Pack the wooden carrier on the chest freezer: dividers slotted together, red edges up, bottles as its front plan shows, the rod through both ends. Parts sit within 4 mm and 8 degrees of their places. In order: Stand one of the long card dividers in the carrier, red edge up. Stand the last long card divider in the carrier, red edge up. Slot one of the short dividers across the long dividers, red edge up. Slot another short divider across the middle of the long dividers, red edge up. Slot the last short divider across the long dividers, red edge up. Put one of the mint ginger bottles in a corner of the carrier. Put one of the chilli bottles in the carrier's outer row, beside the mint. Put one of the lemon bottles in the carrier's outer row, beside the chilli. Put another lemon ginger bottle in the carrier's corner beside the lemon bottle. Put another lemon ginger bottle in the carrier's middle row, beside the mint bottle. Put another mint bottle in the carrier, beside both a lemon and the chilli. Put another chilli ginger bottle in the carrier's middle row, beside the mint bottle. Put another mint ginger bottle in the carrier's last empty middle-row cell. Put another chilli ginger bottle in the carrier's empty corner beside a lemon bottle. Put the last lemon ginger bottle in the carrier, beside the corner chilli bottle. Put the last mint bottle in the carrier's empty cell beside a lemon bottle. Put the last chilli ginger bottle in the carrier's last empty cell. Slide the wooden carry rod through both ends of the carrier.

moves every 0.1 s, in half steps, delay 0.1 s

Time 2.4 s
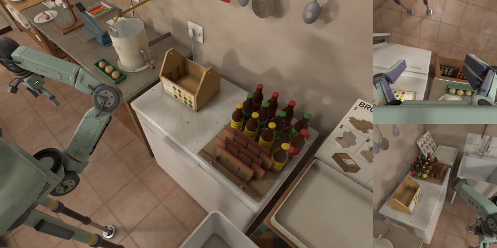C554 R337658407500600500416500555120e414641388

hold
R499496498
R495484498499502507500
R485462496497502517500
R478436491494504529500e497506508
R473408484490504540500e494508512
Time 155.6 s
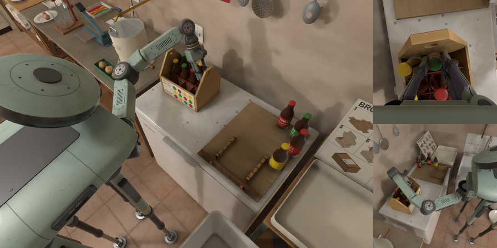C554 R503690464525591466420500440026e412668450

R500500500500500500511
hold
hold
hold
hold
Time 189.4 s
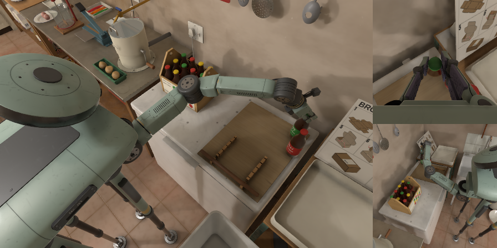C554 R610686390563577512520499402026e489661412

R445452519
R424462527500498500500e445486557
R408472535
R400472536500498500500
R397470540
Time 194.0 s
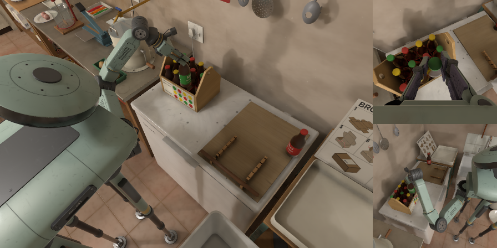C554 R481660463562576517529498404026e381679444

R500530500
R499536498
R497542499
R499560498
R498574501
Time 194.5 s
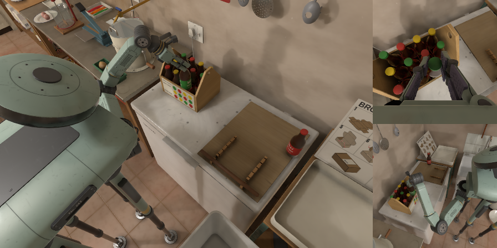C554 R481670463562576517529498404026e378686443

R500572500e489560490
R497562499
R499546498
R499532498
R500514500
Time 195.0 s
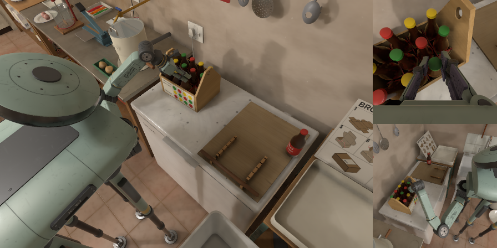C554 R481688463562576517529498404026e375700440

hold
hold
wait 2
R500502500502498499511
hold
R500500500500500500500
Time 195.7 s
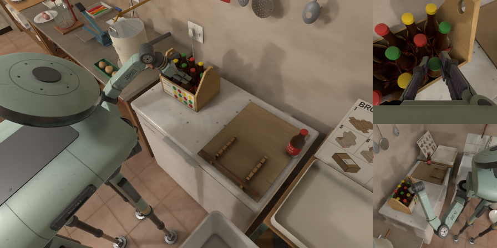C554 R481690463562576517529498404027e375701440

hold
hold
hold
R495488498
R487464495
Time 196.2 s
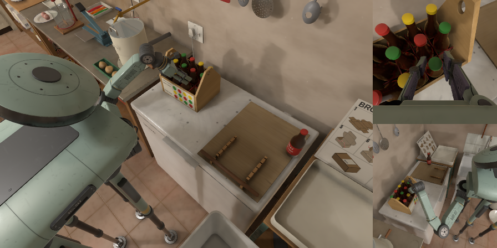C554 R481690463562576517529498404037e375701440

R487448491
R495446489500502500500
R513460481499502503500
R535470466499502503500
R557480447499502503500
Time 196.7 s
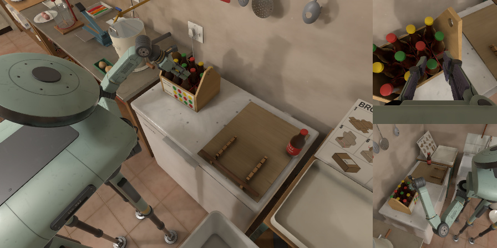C554 R481678460562577517529498404037e375693442

R570488434499504503500
R579492425500504504500e564458527
R584492425500504504500
R584492429499504503500
R586494430499504503500
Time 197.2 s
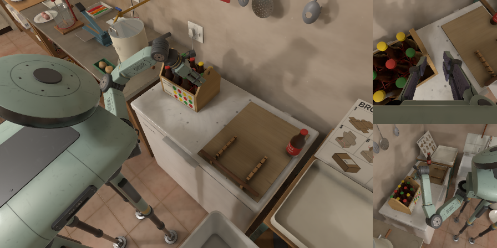C554 R500675442559579515526499403037e390681448

R590498433499504503500
R589502436501504502500
R590502438501504502500e595464504
R591502435499504503500
R590502438499504503508
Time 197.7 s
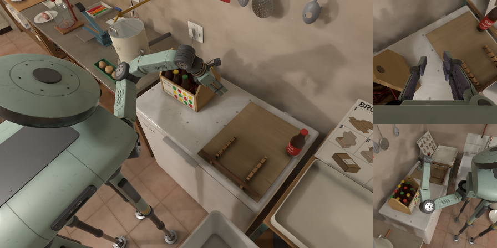C554 R524675424557581513522499403037e413668450

R592502437499504503500
R592502437499504503500
R593502434499504503500
R591502435501504502500e600482468
R592500437501504502500
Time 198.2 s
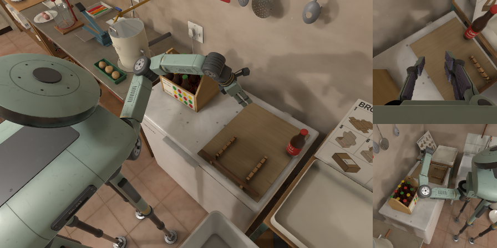C554 R548675407554583510519500402045e440658445

R592502437499504503500
R592500437498504501500
R590502438500504500500
R592502437501506502500
R592502437
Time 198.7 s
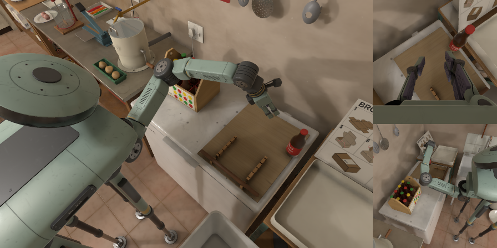C554 R571676390553585508516500401045e465654432

R594502436499504503500
R592502437499504503500
R589504440501504502500
R577506448501504502500
R555512463
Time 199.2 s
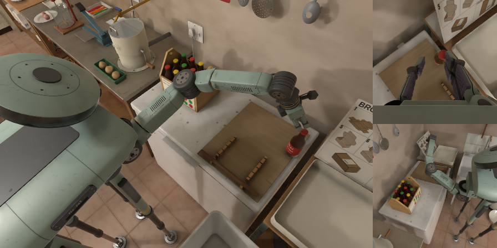C554 R595676373550587506512500401045e487653411

R533514480
hold
hold
hold
hold
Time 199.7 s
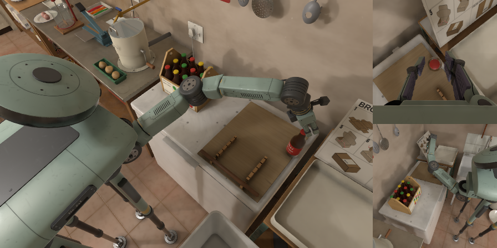C554 R600678370550587506511500401045e493654402

hold
hold
R501502502
hold
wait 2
R499516498
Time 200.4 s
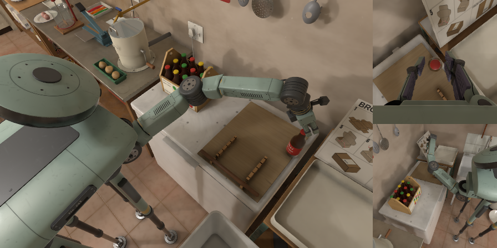C554 R601678370550587506511500401045e493655402

R501534497
R499544498
R500540500
R500534500
R500526500
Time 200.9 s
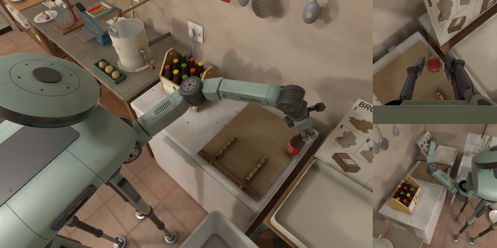C554 R601687369550586506511500401045e493658405

R500516500
hold
hold
R500498500500500500460
R500500500500500500460
R500500500500500500460
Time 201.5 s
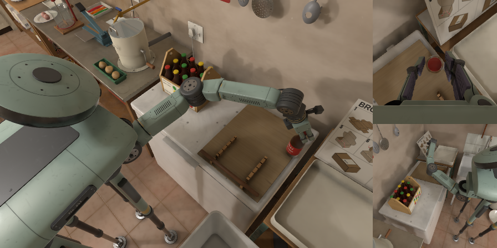C554 R601690370550587506511500401044e493660406

R500500500500500500460
R500500500500500500465
hold
hold
hold
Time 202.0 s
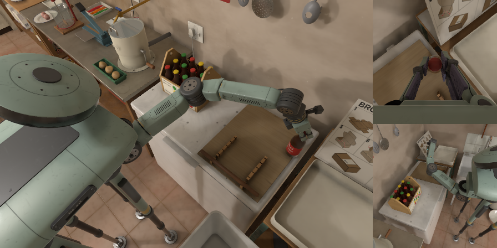C554 R601690370550587506511500401027e492660406

hold
hold
hold
hold
R499476498
R496454502
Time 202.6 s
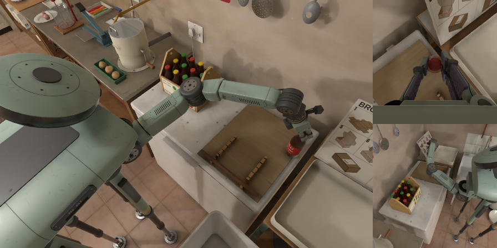C554 R601690370550587506511500401026e492660406

R486438507500502500500
R471440518500504500500e481480516
R448452531500508500500e464488546
R428466543500512500500
R413474554500514500500
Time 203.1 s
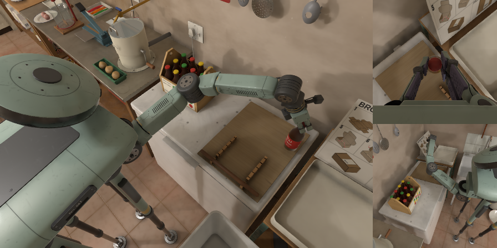C554 R595677373549587504508500400026e489655409

R404474559500514500500
R403472557500514500500
R401470558500514500500
R401472558500516500500
R401474558501516502500
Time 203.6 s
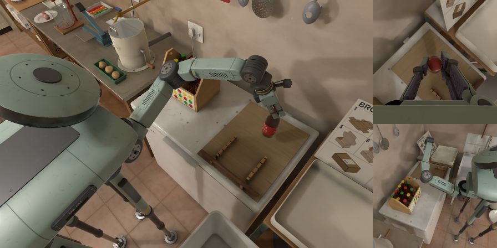C554 R571671387551586498496500400026e468654430

R401476558501516502500
R401474558498514501500e420524547
R403474557498514501500
R403474557500516500500
R401474558500516500500
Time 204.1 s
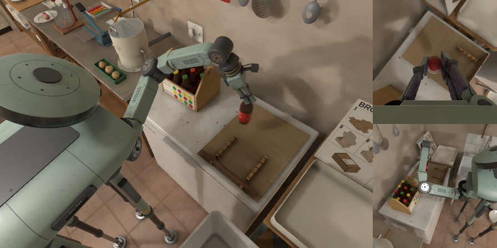C554 R546664402550586491482500402026e447658443

R403474557500514500500
R401474558501514502500
R403476557501514502500e422512513
R401476558498516501500e408502506
R403474557498516501500e397488498
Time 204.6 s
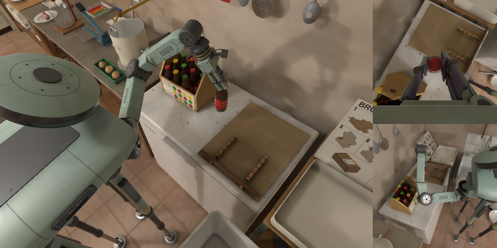C554 R520658417548587486469501405026e426663449

R404472559500514500500e397480489
R404474559500514500500e404482484
R406480562500514500500e408484479
R414484565500514500500e427490481
R439496567500514500500e448492483
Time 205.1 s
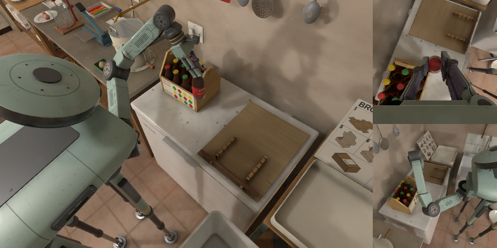C554 R495652433545587479457500410026e400660447

R463508566500512500500e472498491
R490522562500510500500e492500497
R510528555500508500500e502494499
R524532546500508500500e514496502
R528526535
